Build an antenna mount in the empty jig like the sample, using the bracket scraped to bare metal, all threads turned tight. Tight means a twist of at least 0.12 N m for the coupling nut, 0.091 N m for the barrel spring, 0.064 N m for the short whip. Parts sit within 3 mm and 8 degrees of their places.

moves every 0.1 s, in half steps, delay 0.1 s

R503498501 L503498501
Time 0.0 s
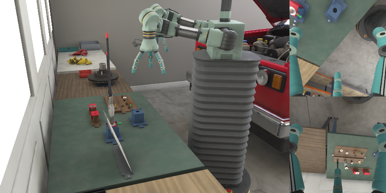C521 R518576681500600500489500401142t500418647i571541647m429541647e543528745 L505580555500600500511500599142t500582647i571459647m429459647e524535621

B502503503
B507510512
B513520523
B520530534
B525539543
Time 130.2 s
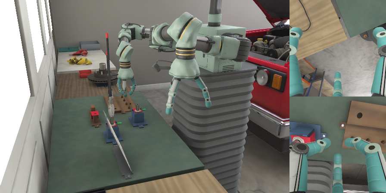C521 R470623591500600499505501600034t500475646i521512647m478513647e476545657 L531580446500600500464500593142t500582647i571459647m429459647e517536513

R425494616501450502500
R425494616501448502500
R425496614500450500500
R430496606500454500500
R440498592500458500500
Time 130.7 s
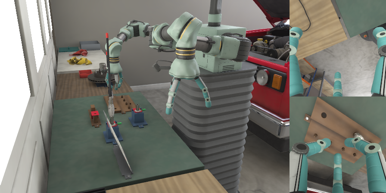C521 R451623621500600499463501593034t500475646i522512647m478513647e485543680 L531580446500600500464500593142t500582647i571459647m429459647e517536513

R457502567501470502500
R475508539501480502500
R492508517
hold
hold
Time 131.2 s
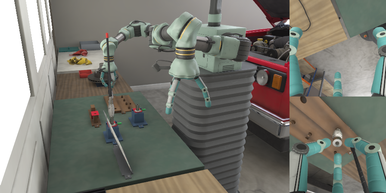C521 R444624631500600499449501586034t500475646i522512647m478513647e487544683 L531580446500600500464500593142t500582647i571459647m429459647e517536513

hold
hold
hold
R502496496
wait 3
R505508497
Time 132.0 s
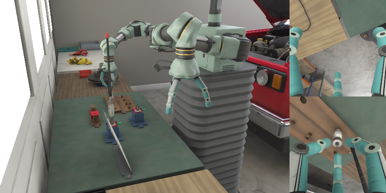C521 R444624630500600499449500586034t500475646i522512647m478513647e487543683 L531580446500600500464500593142t500582647i571459647m429459647e517536513

R506520498
R506530498
R504528500
R502518499
hold
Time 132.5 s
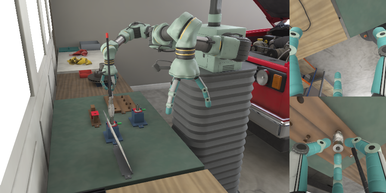C521 R445630630500600499449501586034t500475646i522512647m478513647e486546683 L531580446500600500464500593142t500582647i571459647m429459647e517536513

hold
hold
R504496500t500504500i496498500m504497500
Rt500505500i495497500m505497500
Rm505497500
Rt500505500i495497500m505497500
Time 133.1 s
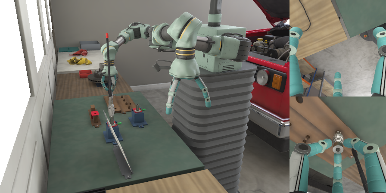C521 R445630630500600499449500586025t500479646i518510647m482510647e486547683 L531580446500600500464500593142t500582647i571459647m429459647e517536513

Rt500505500i495497500m505497500
Ri495497500m505497500
Rt500505500i499500499m501500499
Rt500502499i495498498m505497498
Rt500506496i490495494m510495494
Rt500509495i485491492m516491492
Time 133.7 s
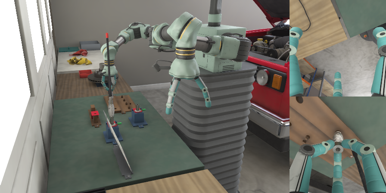C521 R445630630500600499449500586018t500484647i515509647m485509647e486547683 L531580446500600500464500593142t500582647i571459647m429459647e517536513

Rt500510495i485491491m516492491
Ri485492492m515492492
Rm514493493
hold
hold
R503480498503500501500
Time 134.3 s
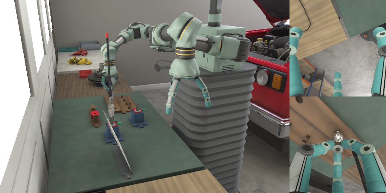C521 R445630630500600499449500586015t500484646i514508647m486507647e486547683 L531580446500600500464500593142t500582647i571459647m429459647e517536513

R503462498
R504450495503498501500
R509446492500494500500
R515448483500486500500
R523452469500476500500
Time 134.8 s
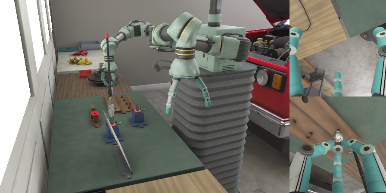C521 R445622629500600501447499585015t500484646i514508647m486507647e487543683 L531580446500600500464500593142t500582647i571459647m429459647e517536513

R542460443500456500500
R559464418500436500500
R571466396500420500500e474466436
R579468386500412500500
R581470382500408500500
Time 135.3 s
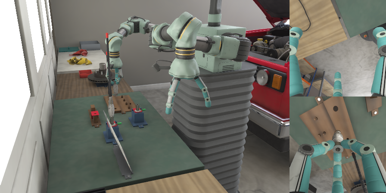C521 R458613610499600500412499547015t500484646i514508647m486507647e483535673 L531580446500600500464500593142t500582647i571459647m429459647e517536513

R581472382500408500500
R581472382499406498500
R581470382499406498500
R581470382499408498500
R581472385500410500500
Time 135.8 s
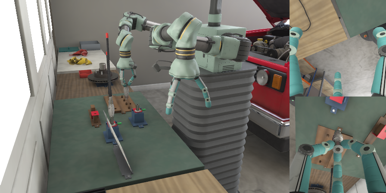C521 R476607582500600500404500474015t500484646i514508647m486507647e478528650 L531580446500600500464500593142t500582647i571459647m429459647e517536513

R576476395500416500500
R564480410500428500500
R544494439499450498500
R527504464499470498500
R513508487
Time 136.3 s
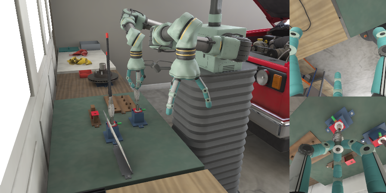C521 R489605564500600500428500431015t500484646i514508647m486507647e478524631 L531580445500600500464500593142t500582647i571459647m429459647e517536513

R504502500498496501500
hold
hold
hold
Rm514494493
hold
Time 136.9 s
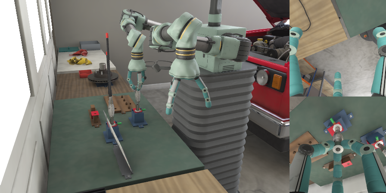C521 R489606563499600500430499428015t500484646i514508647m486507647e478525629 L531580446500600500464500593142t500582647i571459647m429459647e517536513

hold
R500498504
hold
hold
hold
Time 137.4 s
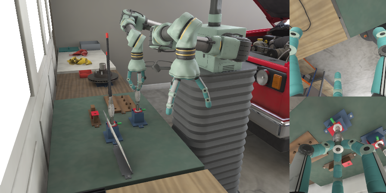C521 R489606563499600500430499428015t500484646i514508647m487507647e478525629 L531580446500600500464500593142t500582647i571459647m429459647e517536513

hold
R501500502
R500504500
R500508500
R501508502
R501508502
R501508502
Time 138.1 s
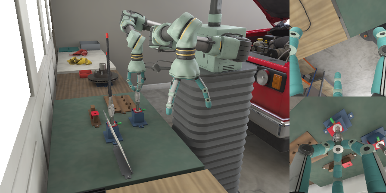C521 R489608563499600500430500428015t500484646i514508647m487507647e477526629 L531580446500600500464500593142t500582647i571459647m429459647e517536513

hold
R502496503
hold
hold
R503498501
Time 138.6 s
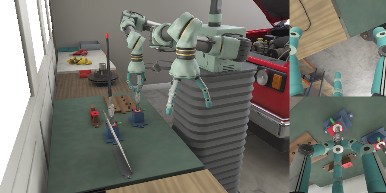C521 R489608563499600500430499428015t500484646i514508647m487507647e477527629 L531580446500600500464500593142t500582647i571459647m429459647e517536513

hold
hold
R503498501500548500500
R503498501500596500500t501513493i480490488m519491488
R503498501499628498500t501514493i478489487m520490488
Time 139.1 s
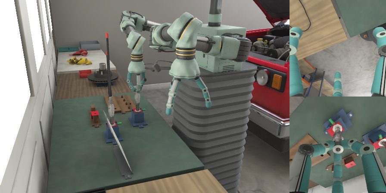C521 R489608563499600500419499441015t500484646i515507647m487508647e477527629 L531580446500600500464500593142t500582647i571459647m429459647e517536513

R502498503499632498500t501514493
R502496503500634500500t501514493
R504498502500634500500
R504498502500634500500
R504498502500634500500
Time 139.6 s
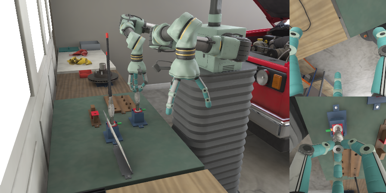C521 R489608563500600500414500551015t500485645i515507647m487508646e476532630 L531580446500600500464500593142t500582647i571459647m429459647e517536513

R504498502500634500500
R501498502500636500500
R501498502500636500500
R501498502500636500500
R501498502500634500500
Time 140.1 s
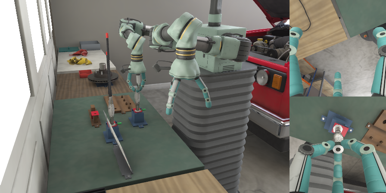C521 R489608563500600500494500600015t500485645i515507646m487508646e475537631 L531580446500600500464500593142t500582647i571459647m429459647e517536513

R501498502500634500500t501514493i477490487m519489488
R501498502500634500500
R502498503500634500500
R504498502500634500500
R504498502500634500500
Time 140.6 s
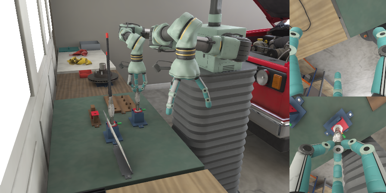C521 R489608563500600500585500553015t500485645i514508646m487507646e474543631 L531580446500600500464500593142t500582647i571459647m429459647e517536513

R503498501500634500500
R501498502500634500500e498544497
R501498502500636500500
R504498502500636500500
R504498502500634500500
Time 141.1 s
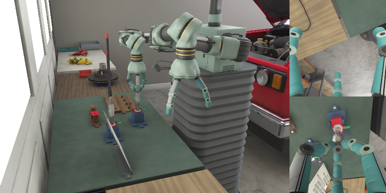C521 R489608563500600500581500441015t500485645i514508646m487507646e473554631 L531580446500600500464500593142t500582647i571459647m429459647e517536513

R504498502500634500500
R501498502500634500500
R501496502500632500500
R501496502500620500500
R503498501500608500500t501514493m520491488e507546489
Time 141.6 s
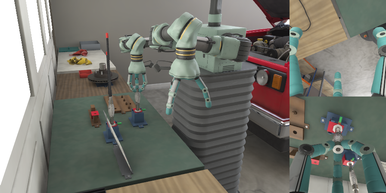C521 R489608563500600500489500401015t500485646i514508647m487507646e474563630 L531580446500600500464500593142t500582647i571459647m429459647e517536513

R503498501500590500500t501514493
R504498502500556500500t501514493
Rt501514493
Rt501513493m519490488
Rt501513493
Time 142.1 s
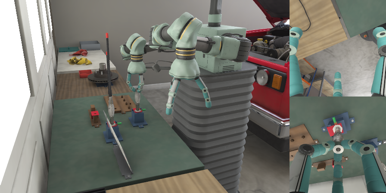C521 R489608563500600500450500413015t500485645i514508647m487508646e476571628 L531580446500600500464500593142t500582647i571459647m429459647e517536513

Rt501513493
Rt501509496i485493492m513493493
R501498502500496500500t500502499i496498498m503498498
R501498502500488500500t500499500i501500500m499501500
R501498502500476500500t500498500i502501500m498501500
R501498502500454500500t500497500i503502500m498502500
R501498502500418500500t500495500i504503500m496503500e497482502
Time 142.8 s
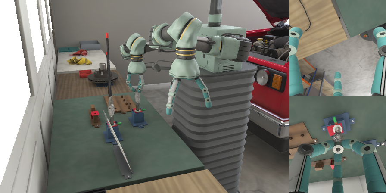C521 R489608563500600500460500408020t500483646i516509647m485509647e475570629 L531580446500600500464500593142t500582647i571459647m429459647e517536513

R501496502500388500500t500495500i504503500m495503500
R503496501500370500500i502502500m496502500
R503496501500366500500m498501500
R503496501500364500500t500499501
R501496502500364500500
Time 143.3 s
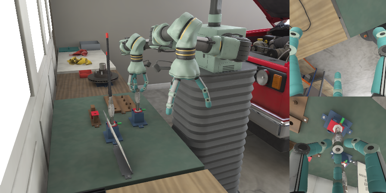C521 R489608563500600500549500413030t500477646i520512647m480512647e474561630 L531580446500600500464500593142t500582647i571459647m429459647e517536513

R501496502498364501500
R501496502500364500500
R502496503500364500500
R501498502500364500500e499468503
R501498502499364498500
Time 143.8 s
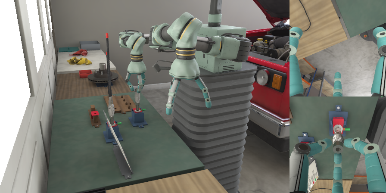C521 R489608563500600501600500492030t500477647i520512647m480512647e473553631 L531580446500600500464500593142t500582647i571459647m429459647e517536513

R503498501499364498500
R502498503500364500500
R504498502498364501500
R503496501498364501500
R503496501500364500500
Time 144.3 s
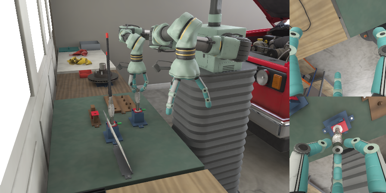C521 R489608563500600500543500590030t500477647i520512647m480512647e474543631 L531580446500600500464500593142t500582647i571459647m429459647e517536513

R501496502500364500500
R501498502500364500500
R501498502500366500500
R502498503500364500500
R501496502500364500500
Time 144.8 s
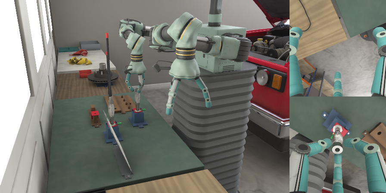C521 R489608563500600500440500580030t500477647i520512647m480512647e475536630 L531580446500600500464500593142t500582647i571459647m429459647e517536513

R504498502499364498500
R503498501500364500500e502488496
R503498501500364500500
R501496502500364500500
R501496502500364500500
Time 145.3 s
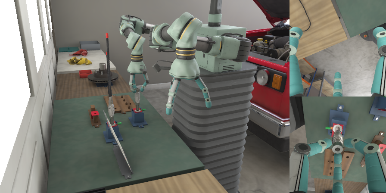C521 R489608563500600500401500484030t500477647i520512647m480512647e476531630 L531580446500600500464500593142t500582647i571459647m429459647e517536513

R502498503500364500500
R504498502500378500500
R504498502500422500500
R503498501500466500500
R501498502
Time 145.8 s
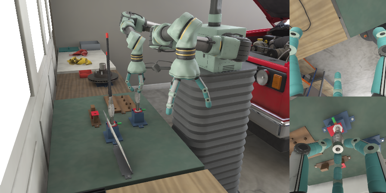C521 R489608563500600500448500415030t500477647i520512647m480512647e477528629 L531580446500600500464500593142t500582647i571459647m429459647e517536513

hold
hold
R501498502500504500500t500506500i495497500m504497500
R501498502500510500500
R503498501500522500500t500506500m504497500
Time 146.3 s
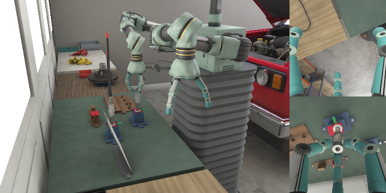C521 R489608563500600500448500414023t500481647i517510647m482510647e477528629 L531580446500600500464500593142t500582647i571459647m429459647e517536513

R504496502500540500500t500506500i495497500m505497500
R504496502500574500500t500501500i495497500m505498500
R501498502500606500500i499499499m505498500
R501498502500628500500t500506497i493497496m505496497
R501500502500634500500t500513494i486494492m512491492
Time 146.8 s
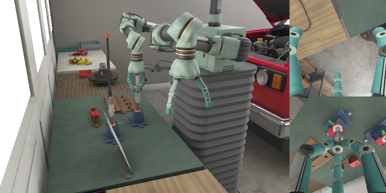C521 R489608563500600500408500461018t500483647i515508647m486509648e476530629 L531580446500600500464500593142t500582647i571459647m429459647e517536513

R502498503500636500500t500518491i479490487m518487487
R501498502498636501500t500518491i479489487m519487487
R504498502501636502500
R503496501501636502500m517486488
R503496501500636500500
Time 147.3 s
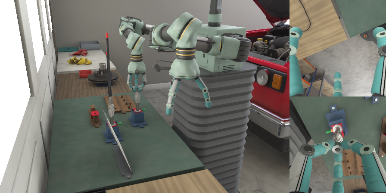C521 R489608563500600500423500564015t500485647i513508646m487509646e475535630 L531580446500600500464500593142t500582647i571459647m429459647e517536513

R501496502498638501500
R502498503500638500500e495536503
R502496503500636500500
R503498501500636500500
R503496501501636502500
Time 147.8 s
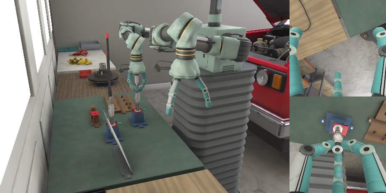C521 R489608563500600500521500598015t500485647i513508646m487509646e474543631 L531580446500600500464500593142t500582647i571459647m429459647e517536513

R503496501501636502500i481488488m517485487
R503496501500636500500
R503498501500636500500e497544499
R502498503500636500500
R502496503500636500500
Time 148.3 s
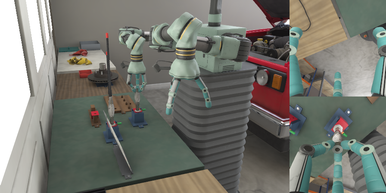C521 R489608563500600500597500526015t500484647i513508646m487508646e473551631 L531580446500600500464500593142t500582647i571459647m429459647e517535513

R503498501500636500500
R503498501500636500500i482488489m516484488
R503496501500636500500
R502496503500636500500
R501498502500636500500
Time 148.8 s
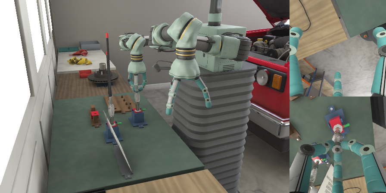C521 R489608563500600500568500427015t500484647i513508646m487508646e474560631 L531580446500600500464500593142t500582647i571459647m429459647e517535513

R501498502500636500500
R503498501500636500500
R503498501500636500500e508544486
R503498501500628500500
R501498502500588500500
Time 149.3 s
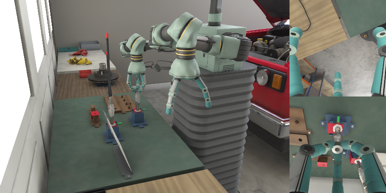C521 R489609563500600500477500403015t500484647i513508646m487508646e475567629 L531580446500600500464500593142t500582647i571459647m429459647e517535513

R502496503500542500500
Rt500515492i485490491m513485489
Rt500513494i489492494m510487492
Rm511487492
Rt500510495i491494495m509491494
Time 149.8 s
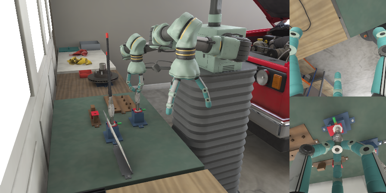C521 R489608563500600500450500413015t500484647i513508646m486507646e476571628 L531580446500600500464500593142t500582647i571459647m429459647e517536513

R501498502500496500500t500504498i497498498m503497498
R501498502500490500500t500499500i501500500m500501500
R501498502500478500500t500498500i502501500m499501500
R501498502500462500500t500497500i503501500m498501500
R501498502500426500500t500496500i503502500m497502500e497484502
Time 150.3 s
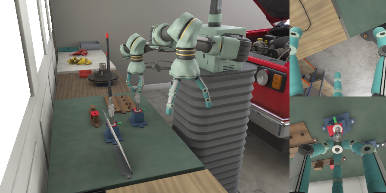C521 R489609563500600500462500407020t500481647i515509647m484508647e475570628 L531580446500600500464500593142t500582647i571459647m429459647e517536513

R501496502498392501500t500495500i505502500m495503500
R502496503498372501500i504502500m497503500
R502496503500366500500
R504496502500364500500t500500499
R501496502500364500500
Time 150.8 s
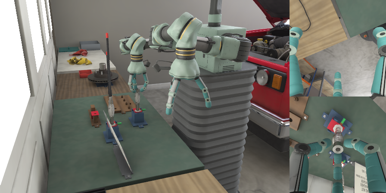C521 R489608563500600500555500416030t500477647i520512647m481512647e474561630 L531580446500600500464500593142t500582647i571459647m429459647e517536513

R501498502500364500500
R501498502500364500500
R504498502500364500500
R504498502500366500500e499470503
R503498501500366500500
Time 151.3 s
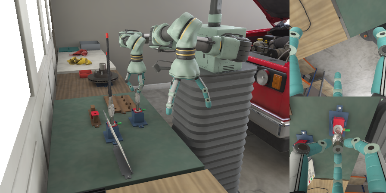C521 R489608563500600500600500499030t500477646i520512647m481512647e473553631 L531580446500600500464500593142t500582647i571459647m429459647e517536513

R501496502500364500500
R501496502500364500500
R501496502500364500500
R503498501500364500500
R503498501499364498500
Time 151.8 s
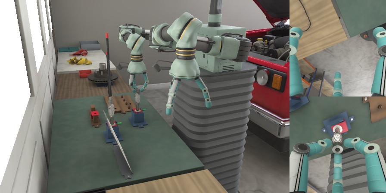C521 R489608563500600500538500593030t500477646i520512647m481512647e474543631 L531580446500600500464500593142t500582647i571459647m429459647e517536513

R504498502499364498500
R502496503500364500500
R502498503500364500500
R501498502500364500500
R501498502500364500500
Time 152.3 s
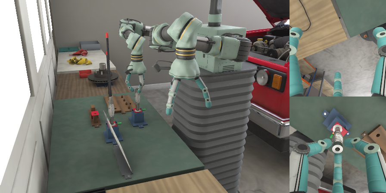C521 R489608563500600500435500576030t500477646i520512647m481512647e475536630 L531580446500600500464500593142t500582647i571459647m429459647e517536513

R503496501500364500500
R503496501500364500500
R503498501499364498500
R501498502499364498500
R502498503500364500500
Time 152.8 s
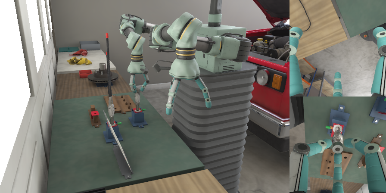C521 R489608563500600500401500488030t500477646i520512647m481512647e476531629 L531580446500600500464500593142t500582647i571459647m429459647e517536513

R502496503500364500500
R501498502500372500500
R501498502500412500500
R501498502500458500500
hold
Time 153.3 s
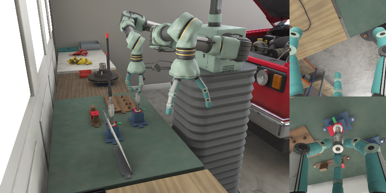C521 R489608563500600500450500413030t500477646i520512647m481512647e477527629 L531580446500600500464500593142t500582647i571459647m429459647e517536513

hold
hold
R504498502500504500500t500504500i496497500m504497500
R504498502500510500500
R503498501500522500500t500504500i496497500m504497500
R501498502500538500500t500504500i495498500m505497500
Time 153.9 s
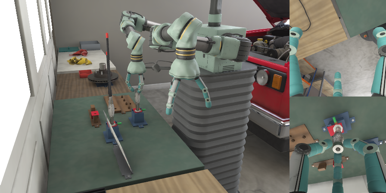C521 R489608563500600500448500414024t500480646i518510647m483510647e477527629 L531580446500600500464500593142t500582647i571459647m429459647e517536513

R501498502500574500500t500504500i495498500m505497500e493522504
R502498503500608500500t500504501i495498500m502499500
R502498503498628501500t500503498i495497497m505497497
R501498502499634503500t500508495i487493492m512492492
R503498501500636500500t500514492i480489487m519488487
